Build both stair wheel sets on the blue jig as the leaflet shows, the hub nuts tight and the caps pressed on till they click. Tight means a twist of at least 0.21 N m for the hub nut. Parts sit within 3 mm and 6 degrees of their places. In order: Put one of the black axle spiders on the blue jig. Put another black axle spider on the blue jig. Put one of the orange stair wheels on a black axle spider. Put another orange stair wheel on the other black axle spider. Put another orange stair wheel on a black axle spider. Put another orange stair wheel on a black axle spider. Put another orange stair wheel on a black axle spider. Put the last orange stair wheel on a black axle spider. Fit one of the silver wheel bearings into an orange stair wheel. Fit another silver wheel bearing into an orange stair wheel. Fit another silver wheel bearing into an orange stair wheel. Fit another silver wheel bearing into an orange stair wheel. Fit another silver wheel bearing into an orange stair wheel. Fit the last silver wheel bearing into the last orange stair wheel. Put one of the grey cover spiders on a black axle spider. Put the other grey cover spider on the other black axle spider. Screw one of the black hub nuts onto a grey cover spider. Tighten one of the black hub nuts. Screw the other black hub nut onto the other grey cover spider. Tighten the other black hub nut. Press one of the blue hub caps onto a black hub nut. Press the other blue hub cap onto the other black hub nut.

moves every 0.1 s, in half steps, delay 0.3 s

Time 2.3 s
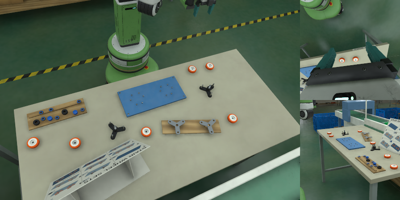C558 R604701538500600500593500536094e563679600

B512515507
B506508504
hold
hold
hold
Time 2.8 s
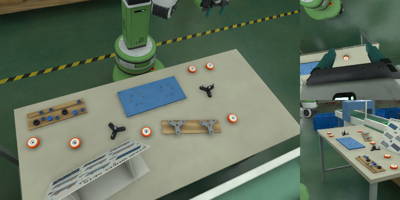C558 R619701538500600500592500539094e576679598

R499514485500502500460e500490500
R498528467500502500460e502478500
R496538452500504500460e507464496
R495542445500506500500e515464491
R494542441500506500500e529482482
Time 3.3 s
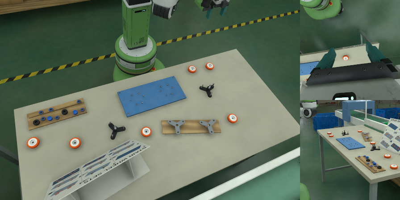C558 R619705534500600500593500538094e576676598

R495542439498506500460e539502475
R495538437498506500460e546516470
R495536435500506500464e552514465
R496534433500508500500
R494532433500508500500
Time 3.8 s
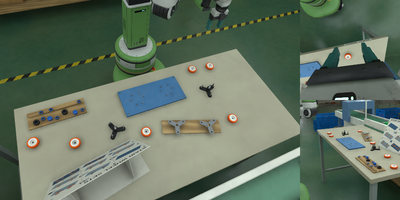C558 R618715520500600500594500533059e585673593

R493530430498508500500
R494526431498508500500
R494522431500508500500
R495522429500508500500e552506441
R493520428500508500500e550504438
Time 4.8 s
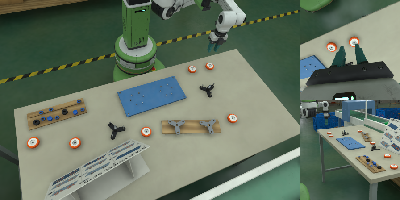C558 R616729483500600500598500519032e612678565

R495510427498508500500e528550420
R494510426498508500500e524564421
R494510426500506500500e520550420
R494518426500506500500e515540421
R493516428500506498500e512520425
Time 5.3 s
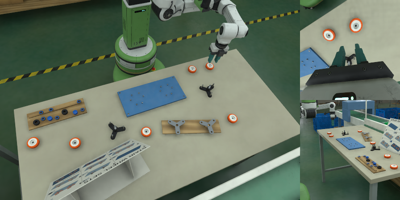C558 R614732461500600500599500512032e621686544

R494522431500506498500e510506428
R495532435500506500500e508496442
R496538441498506500500e504498450
R497542462498504500500e501502469
R498544481e499506485
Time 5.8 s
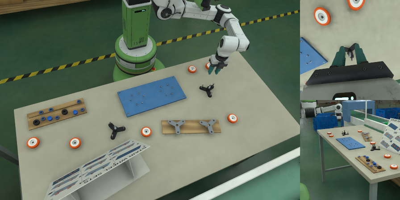C558 R613737444500600501600500507032e625691525

R499530496
R498512500498502500500
hold
R500500500500500500500
hold
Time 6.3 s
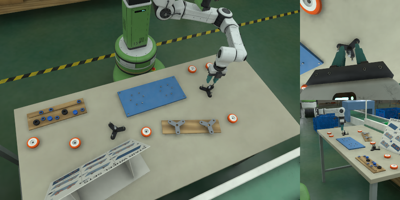C558 R613746439500600500600500505032e625692520

hold
hold
R498476500500502500500
R498456493500506500500e502492492
R494448474500510500500e501496469
R492458457500512500500e500498451
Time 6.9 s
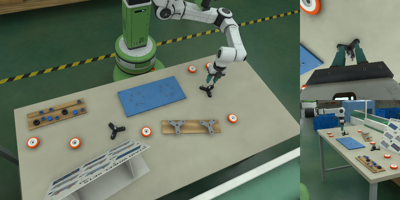C558 R613746439500600500600500505032e625692520

R493492463500510500500e499498461
R496526483500506500500e499500485
R499530496
R498512500
hold
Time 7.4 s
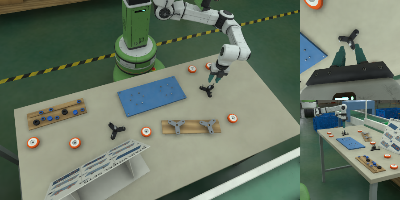C558 R612738432500600500600500497032e625691513

R500500500
hold
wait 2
R500520500
R500540502
R500548502
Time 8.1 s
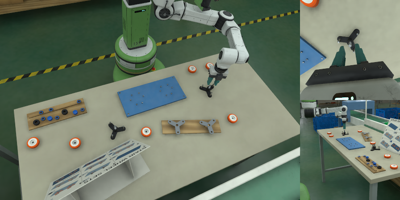C558 R611741432500600500600500496032e625691513

R500542500500500498468
R500528500
R500512500
hold
hold
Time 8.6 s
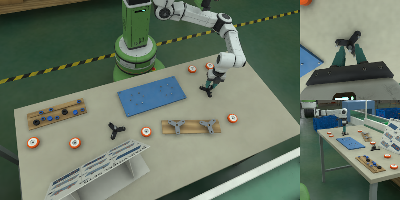C558 R611751432500600500600500496032e624697513

hold
hold
hold
hold
hold
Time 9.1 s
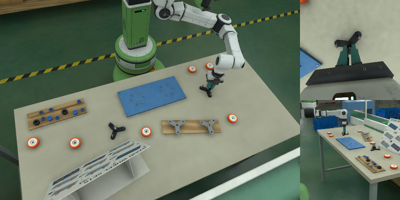C558 R611752432500600500600500496011e624697513

R500480502
R498458501e505472497
R488434499500498500500e506460491
R472424497500496500500e504470484
R443430496500494500500e500484473
R419446494500492500500e498490465
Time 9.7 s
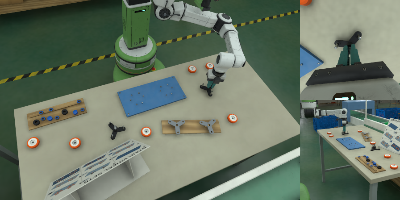C558 R610744432500600500600500497010e625693512

R405466493500490500500e496490456
R399480493500490502500e494496451
R394492494501490502500e491502444
R394496494502490500500e487502435
R395500492500490500500e481502427
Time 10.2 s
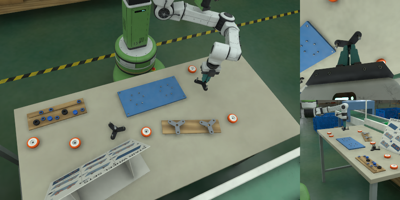C558 R590732430501600500600499504010e625690503

R395500492500490500500e481490427
R395506492500490502500e477488426
R397512493500492502500e472474423
R404524495500492502500e470478429
R421534495500494500500e468498437
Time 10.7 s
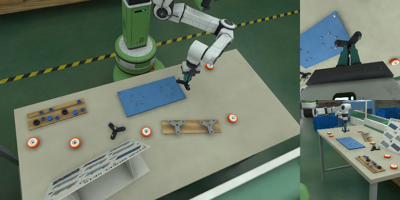C558 R562732428501600500599499514010e620688484

R451542496500496500500e479516462
R478540499
R494528501500498502500
R498514500
R502506500
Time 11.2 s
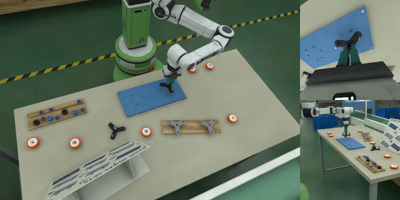C558 R546740426501600500598499518010e614688471

hold
R500500500
hold
hold
hold
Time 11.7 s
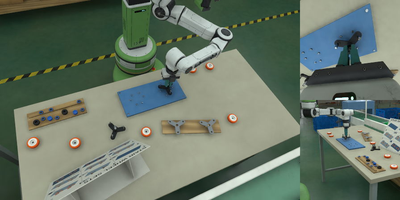C558 R545743426500600500598500519010e614690471

R500510502
R500520502
R500520502
R500514500
R502512500
R500512500
R500508500
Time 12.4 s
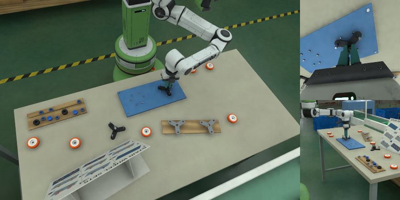C558 R545747427500600500598500519010e614692472

hold
hold
R500502500500500500515
R500502500500500500509
hold
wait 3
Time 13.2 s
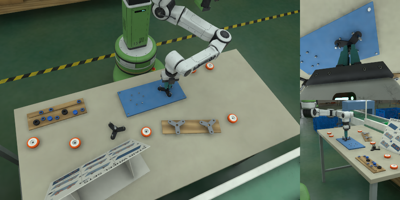C558 R545749426500600500598500519010e614693472

R500486500
R500466500
R491444494500504500512e494462482
R478426480500514500500e482450463
R458428461500522500500e465452440
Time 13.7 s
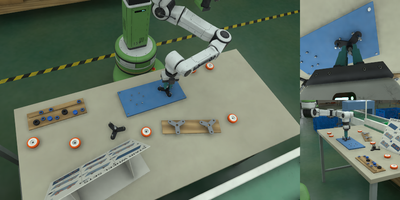C558 R545747426500600500598500519019e614692472

R438446443500526500500e451464424
R425468430500530500500e433478413
R420482425500532500500e426486416
R418492424500532500500e419490420
R416498424498534500500e419494428
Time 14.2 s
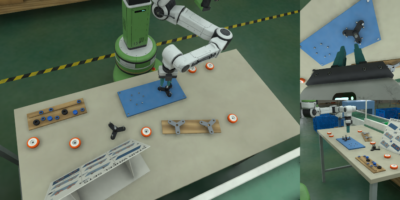C558 R535731417500600500600500503031e604682456

R416500422498536500500e413490433
R416502422498536500500e410490439
R416500422498536501500
R418500422498536501500
R418502422500536500500
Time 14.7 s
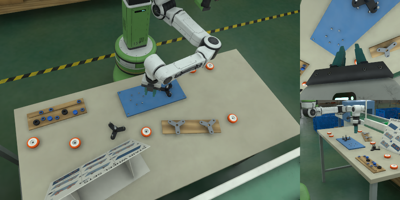C558 R512730394500600501595500469031e582679436

R416502422498534500500e392492461
R418504422498534500500e388490468
R420508423498532501500e381494475
R422520425498530501500e375502481
R427530430498526500500
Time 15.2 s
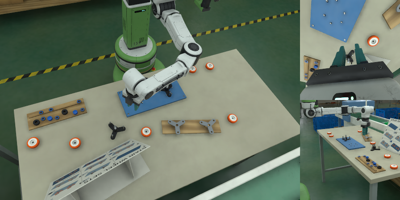C558 R492730376500600501582500443031e554678425

R445540447498520500500
R472550470496512499500
R493540486496506499500
R499524496
hold
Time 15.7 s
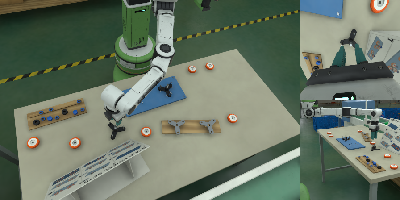C558 R474737359500600502567501425031e525680423

R502502499
hold
hold
hold
hold
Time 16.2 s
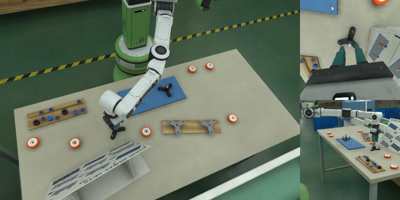C558 R474741358500600500565500424031e525682423

hold
R502498500
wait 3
R501520502
R503540505
R503550505
R501544502500500500469
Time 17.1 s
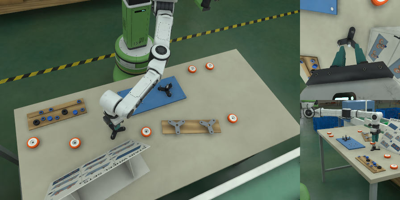C558 R474742358500600500565500424031e525683423

R500528500
hold
R500500500
hold
hold
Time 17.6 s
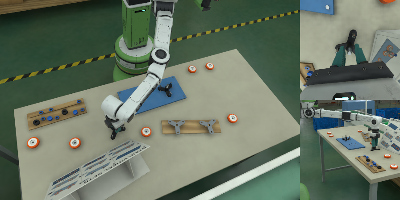C558 R475752359500600500565500424025e525688423

hold
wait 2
R500478500
R501454502500498500500
R505426512500492502500e525458492
R513414524500482500500
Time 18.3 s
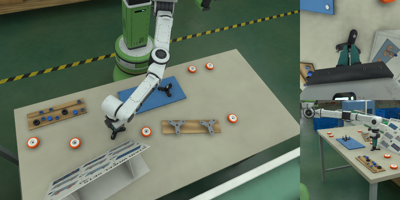C558 R475751359500600500565500424011e526687423

R526414546500474500500
R538430569502470500500
R551454587502468500500
R553474595502468500500e607492516
R554488598502466500500e600496521
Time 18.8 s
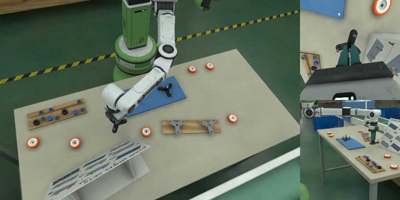C558 R479732365500600499576499434010e541678423

R556498600502464500500e595504525
R556508598502466500500e590514528
R553520595504468501500e581518530
R545538585504470501500
R538554571502474500500
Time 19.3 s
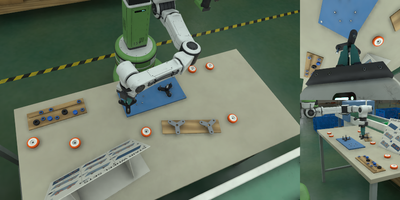C558 R494728393500600499593499463010e568678429

R522556543502484500500
R510552519502492500500
R501534504
R500516500
R498504500
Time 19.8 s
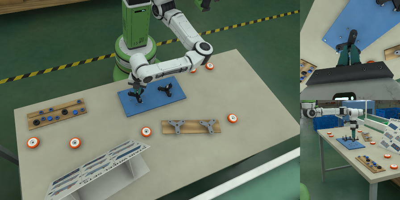C558 R502739408500600500598500480010e579686435

R500502500
hold
R500500500
hold
hold
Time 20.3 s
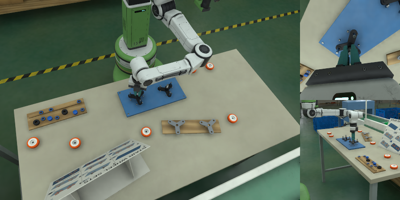C558 R502743408500600500598500481010e580688436

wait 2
R501510504
R501518506
R501520504
R500514502
R500514500
R500514500
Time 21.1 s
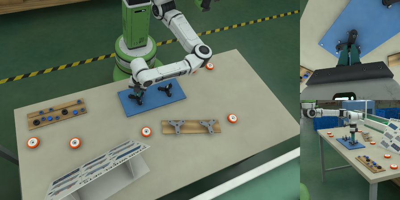C558 R502747409500600500598500481010e580690436

hold
hold
R500502500498500500515
R500502500498500500508
hold
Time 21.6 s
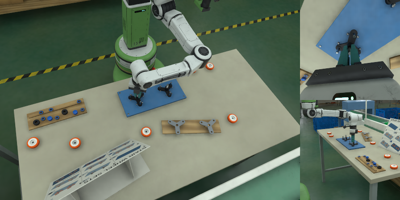C558 R502749409500600500598500481011e580691436

hold
R500502500500500500500
hold
R500494500
R500476500
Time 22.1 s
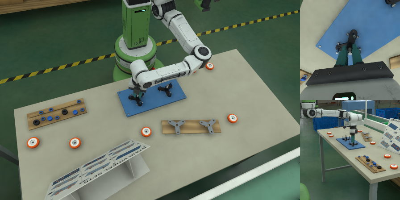C558 R502749409500600500598500481019e580691436

R501456496500500500540e502472499
R507446471500500500540e497464495
R515446438500502500540e492460492
R522462411500504500540e488474491
R525476397500506500540e482480489
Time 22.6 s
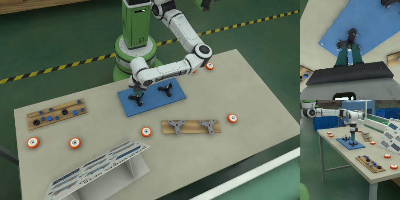C558 R502741406500600500598500481019e580687436

R529492392500506500540e471490485
R527498389498504500534e465494483
R527508389498504500500e457498481
R527518391498506500500e450498479
R526538403
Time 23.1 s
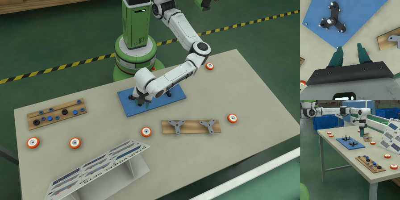C558 R509736380500600501597500477054e573682432

R522554421498504500500
R512558451
R505552479
R501534494
hold
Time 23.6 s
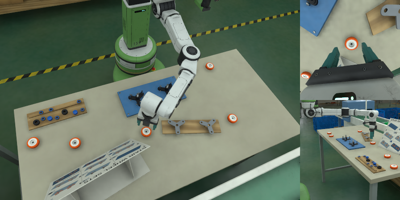C558 R515746358500600501596501473070e560686427

R500504500
hold
hold
hold
R500514500
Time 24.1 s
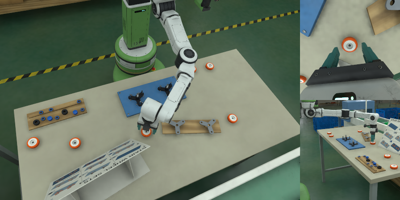C558 R516750357500600500596500473070e560688427

R500530500
R498540501
R498536501500500500460
R500522500500502500460
R500508500500500500460
